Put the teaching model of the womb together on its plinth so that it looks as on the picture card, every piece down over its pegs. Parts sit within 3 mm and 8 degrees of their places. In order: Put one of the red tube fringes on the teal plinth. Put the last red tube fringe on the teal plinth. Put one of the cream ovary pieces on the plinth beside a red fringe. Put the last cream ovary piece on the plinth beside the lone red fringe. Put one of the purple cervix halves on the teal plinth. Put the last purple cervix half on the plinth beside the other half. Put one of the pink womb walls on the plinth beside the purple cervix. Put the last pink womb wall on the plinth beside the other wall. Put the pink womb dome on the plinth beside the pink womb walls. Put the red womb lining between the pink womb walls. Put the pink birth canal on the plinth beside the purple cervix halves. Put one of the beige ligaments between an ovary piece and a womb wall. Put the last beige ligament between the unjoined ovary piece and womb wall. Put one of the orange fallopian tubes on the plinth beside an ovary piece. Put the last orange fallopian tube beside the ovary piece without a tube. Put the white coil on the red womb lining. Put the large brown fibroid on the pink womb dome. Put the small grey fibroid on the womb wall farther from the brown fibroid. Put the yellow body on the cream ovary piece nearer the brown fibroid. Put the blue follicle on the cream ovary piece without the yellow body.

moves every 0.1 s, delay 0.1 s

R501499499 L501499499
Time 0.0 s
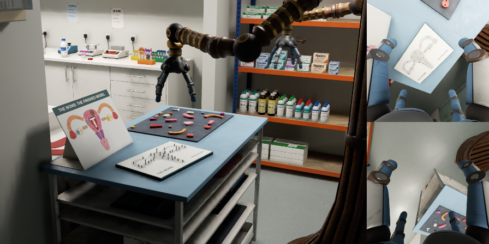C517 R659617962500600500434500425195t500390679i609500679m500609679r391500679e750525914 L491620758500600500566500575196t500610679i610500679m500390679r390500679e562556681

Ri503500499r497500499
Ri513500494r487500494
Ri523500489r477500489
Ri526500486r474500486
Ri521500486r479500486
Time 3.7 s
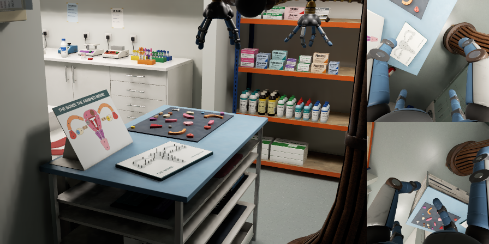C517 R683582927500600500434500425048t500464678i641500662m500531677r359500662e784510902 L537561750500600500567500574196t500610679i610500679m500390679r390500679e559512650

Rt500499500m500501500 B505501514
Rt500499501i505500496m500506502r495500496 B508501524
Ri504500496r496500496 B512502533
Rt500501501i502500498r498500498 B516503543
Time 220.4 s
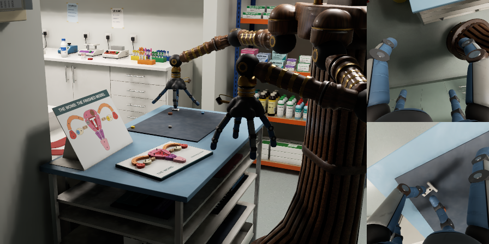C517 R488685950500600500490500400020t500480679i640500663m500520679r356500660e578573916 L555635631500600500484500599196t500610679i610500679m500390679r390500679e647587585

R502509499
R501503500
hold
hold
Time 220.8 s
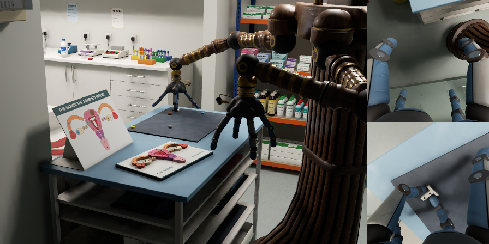C517 R488687950500600500490500400019t500481679i640500663m500520679r356500660e577575916 L555635631500600500484500599196t500610679i610500679m500390679r390500679e647587585

R501500499t500502500m500498500r498500498
Rt500505500m500496500
Rm500495500
Rt500505500m500495500r497500497
Rt500503498i505500496m500496498r498500498
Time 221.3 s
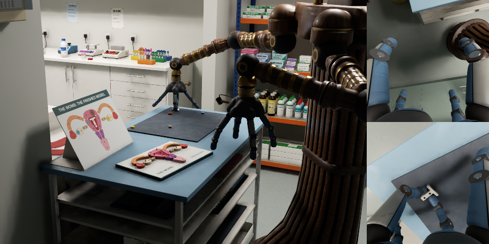C517 R488687951500600500490500400012t500484679i640500663m500516679r357500661e578575916 L555635631500600500484500599196t500610679i610500679m500390679r390500679e647587585

R501500498t500505498i502500499m500494497r501500501
Ri498500501r503500502
Ri496500503r504500503
Rt500504498i493500505
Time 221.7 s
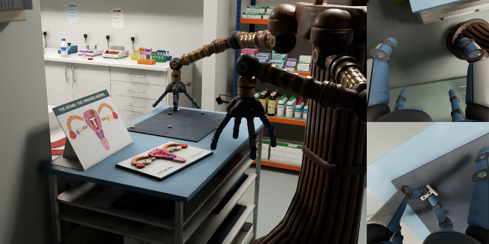C517 R488687951500600500490500400008t500486679i640500663m500514678r361500663e578575916 L555635631500600500484500599196t500610679i610500679m500390679r390500679e647587585

Ri492500506r506500504
Ri493500505r506500504
R501499498t500504498i494500504r506500504
R501493499m500495498r506500504e500494499
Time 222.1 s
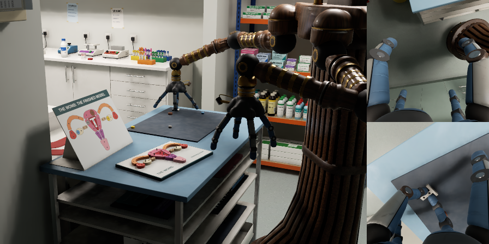C517 R488687951500600500490500400008t500486679i632500669m500514678r367500668e578575916 L555635631500600500484500599196t500610679i610500679m500390679r390500679e647587585

R501485498i497500502r506500504e501487500
R501477493500498501500i497500502m500494497
R501475484500494500500r503500502
R499477467500488500500
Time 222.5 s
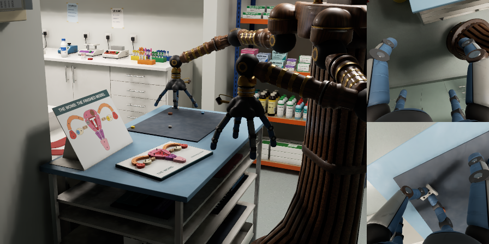C517 R488681948500600500493500400008t500486679i628500671m500514679r373500672e580568917 L555635631500600500484500599196t500610679i610500679m500390679r390500679e647587586

R498483450500482500500e504480502 Le498500499
R498491441499479500500e500483500
R498496438499478499500e494488497
R498498438499478499500e491492496
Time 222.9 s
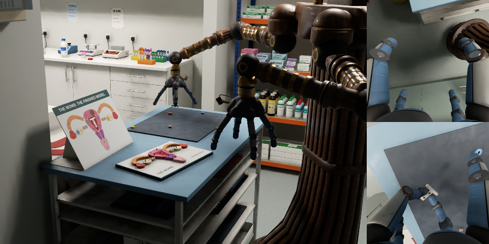C517 R487675927500600500520500402008t500486679i627500672m500514679r374500672e581560918 L555635631500600500484500599196t500610679i610500679m500390679r390500679e647587585

R498499437499478500500e488495495
R497498438499478500500e485494493
R498499438499478500500e483497492
R498498437499478500500e482498491
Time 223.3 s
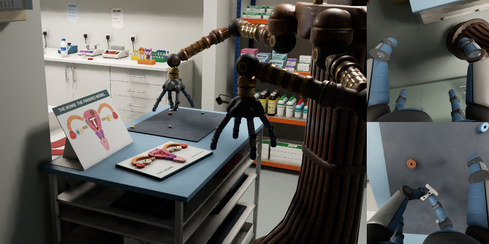C517 R485675899500600500552500415008t500486679i627500672m500514679r374500672e576556915 L555635631500600500484500599196t500610679i610500679m500390679r390500679e647587585

R498499438500478500500e479498489
R498499438500477500500e474500486
R497499438499478500500e472501484
R498500438499478500500e472502483
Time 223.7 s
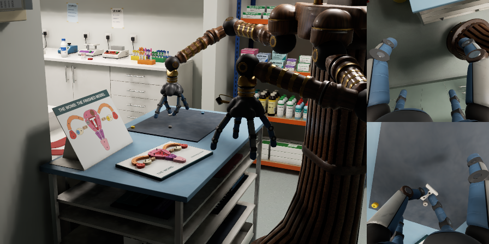C517 R484675871500600501578501438008t500486679i627500672m500514679r374500672e566555910 L555635631500600500484500599196t500610679i610500679m500390679r390500679e647587585

R498499438499478500500e471504481
R498499438499478500500e469503478
R498499439500478500500e466505474
R498499439500478500500e467506473
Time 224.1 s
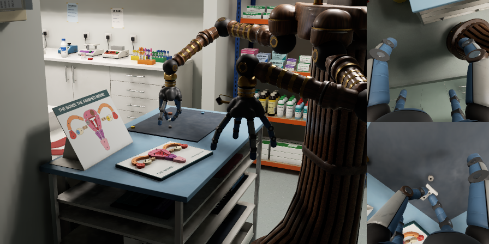C517 R482675844500600500595500468008t500486679i627500672m500514679r374500672e552556900 L555635631500600500484500599196t500610679i610500679m500390679r390500679e647587585

R498500439499478500500e466507469
R497499439499478500500e466507466
R497498438499478500500e468507466
R498499439499478500500e468507462
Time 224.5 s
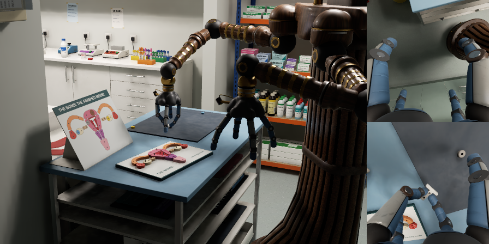C517 R480675816500600500600500502008t500486679i627500672m500514679r374500672e538558887 L555635631500600500484500599196t500610679i610500679m500390679r390500679e647587585

R498500439500478500500
R498500439500478501500
R497498439499478501500e473509456
R498499439499478500500e474506452
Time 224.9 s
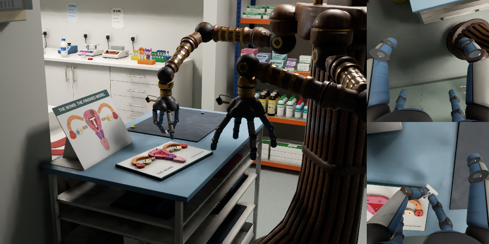C517 R479675789500600500593500536008t500486679i627500672m500514679r374500672e525561868 L555635631500600500484500599196t500610679i610500679m500390679r390500679e647587585

R498499440500478500500e476509450
R498500440500478501500e479511449
R498500440499478501500e482511448
R498502443499480501500e486511451
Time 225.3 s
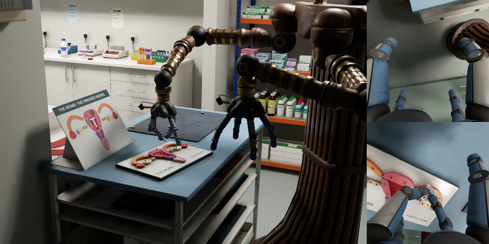C517 R477675761500600501576499565008t500486679i627500672m500514679r374500672e516565846 L555636631500600500484500599196t500610679i610500679m500390679r390500679e647587585

R499504451499482501500e489511454
R500508468499488500500
R500509484499494500500
R500505495499498501500
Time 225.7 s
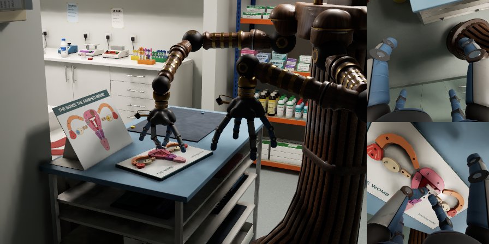C517 R476678742501600501559499581008t500486679i627500672m500514679r374500672e513569832 L555636630500600500484500599196t500610679i610500679m500390679r390500679e647587585

hold
R501499502
hold
hold
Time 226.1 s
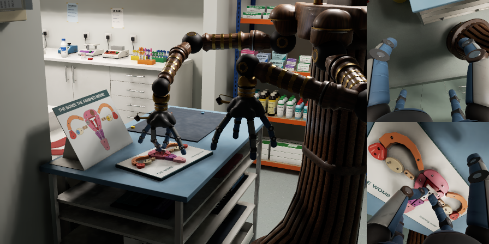C517 R476679742500600500558500581008t500486679i627500672m500514679r374500672e513569832 L556635631500600500484500599196t500610679i610500679m500390679r390500679e647587585

R500500501500498500500
R499501501500497500500
hold
hold
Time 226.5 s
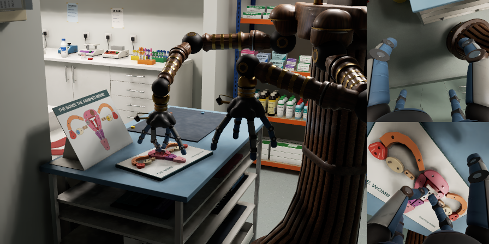C517 R476679741500600500556500583008t500486679i627500672m500514679r374500672e513570832 L556636631500600500484500599196t500610679i610500679m500390679r390500679e647587585

R501501502
R501504502
R501505501
R501505501m500493496
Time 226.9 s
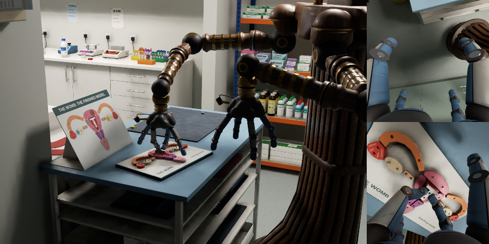C517 R476681742500600500556500583008t500486679i627500672m500514679r374500672e513571831 L556635631500600500484500599196t500610679i610500679m500390679r390500679e647587585

hold
hold
hold
Rt500502499m500497498
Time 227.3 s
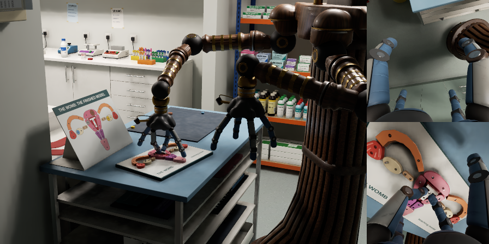C517 R476682742500600500556500583008t500486679i627500672m500513678r374500672e513571831 L555636631500600500484500599196t500610679i610500679m500390679r390500679e647587585

Rt500501500m500500501
Rt500499500m500501500
Rt500498500m500501500
Rt500497499m500502499
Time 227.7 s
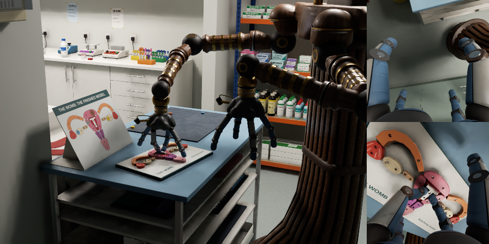C517 R476682742500600500556500583010t500485679i627500672m500515679r374500672e513571831 L555636631500600500484500599196t500610679i610500679m500390679r390500679e647587585

hold
Rt500498500i506500496m500502500r493500496
Ri512500491r487500491
R501496501t500494500i514500490m500506500r487500491
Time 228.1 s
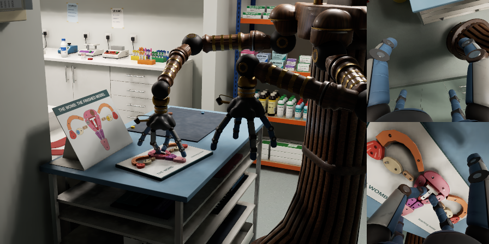C517 R476682742500600500556500583015t500482679i630500670m500517678r370500670e513571831 L555636631500600500484500599196t500610679i610500679m500390679r390500679e647587585

R501489501t500489500i512500491m500511500r490500492
R501483508500503500500t500491500i508500494r492500493e500488504
R501479522500509500500i504500496m500506501
R501481538500515500500i502500498r496500497
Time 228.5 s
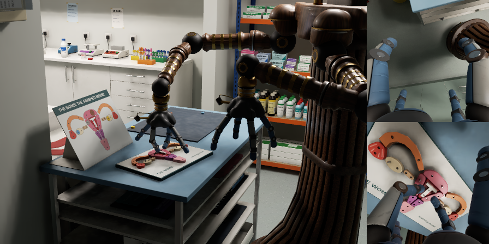C517 R476676744500600500559500581034t500472679i645500659m500526678r357500660e513566836 L555636630500600500484500599196t500610679i610500679m500390679r390500679e647587585

R502488552500521500500i501500499e510490542
R502494560500525499500r499500499e514490546
R502498562500526499500i505500496e516493545
R502499562500526500500e519496546
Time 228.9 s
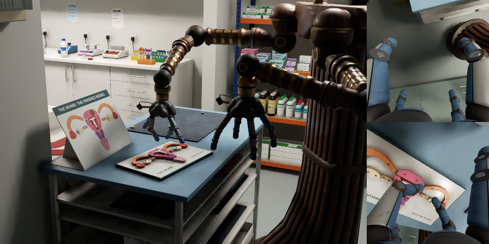C517 R476672767500600500582500557036t500472679i643500660m500528679r354500658e520561857 L556636631500600500484500599196t500610679i610500679m500390679r390500679e647587585

R501499562500526500500i502500498e521494544
R501499563500526499500e523495542
R502499563500526499500e523496538
R502500563500526500500e525496537
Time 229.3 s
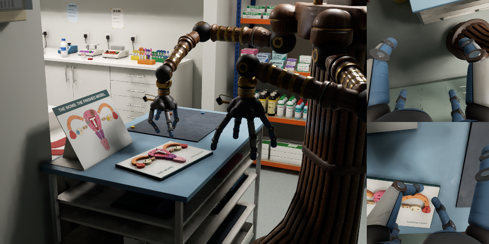C517 R477672794500600500598500519036t500472679i646500657m500528679r354500657e531558877 L556636631500600500484500599196t500610679i610500679m500390679r390500679e647587585

R502500562500525500500e527496536
R502500562500525499500e526498531
R502499562501526499500e526498529
R502499562501526500500e527497527
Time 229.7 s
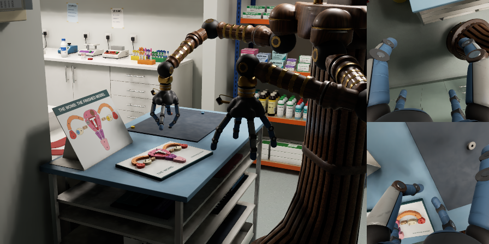C517 R477672822500600499598500480036t500472679i646500657m500528679r354500657e544556893 L556636631500600500484500599196t500610679i610500679m500390679r390500679e647587585

R501499562500526500500e527496525
R502500562500526500500e528500524
R502499562501526500500e526499521
R502501562501526500500e524500518
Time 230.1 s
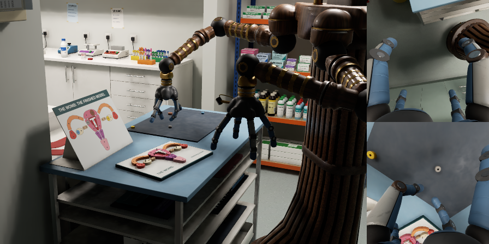C517 R478672849500600499582500442036t500472679i646500657m500528679r354500657e557555904 L555635631500600500484500599196t500610679i610500679m500390679r390500679e647587585

R501500562500526500500e521501515
R502500561500525500500e521503514
R502499561501525500500e519503512
R502499561501526500500e517503510
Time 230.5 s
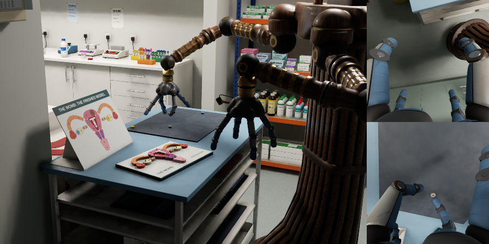C517 R479672877500600499553499415036t500472679i646500657m500528679r354500657e568555911 L555635631500600500484500599196t500610679i610500679m500390679r390500679e647587585

R502499562501526500500e514504508
R502499561501526500500e513506507
R502500561501526500500e510506505
R502502559500525500500e505510503
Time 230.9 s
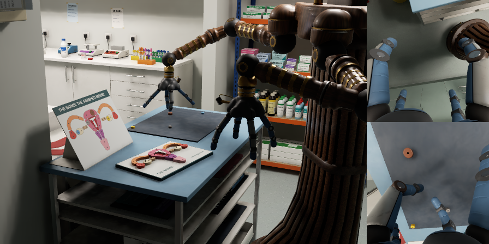C517 R479672904500600499514499401036t500472679i646500657m500528679r354500657e574558914 L555635631500600500484500599196t500610679i610500679m500390679r390500679e647587585

R502506555501523500500e502512501
R502509542501518500500e498512499
R501510525501510501500
R500508511501504501500
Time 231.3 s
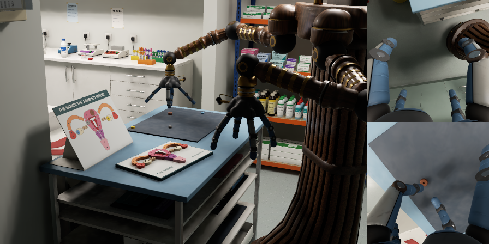C517 R480676926501600499483499401036t500472679i646500657m500528679r354500657e575563915 L555635631500600500484500599196t500610679i610500679m500390679r390500679e647587585

hold
R501499499501500500500
hold
hold
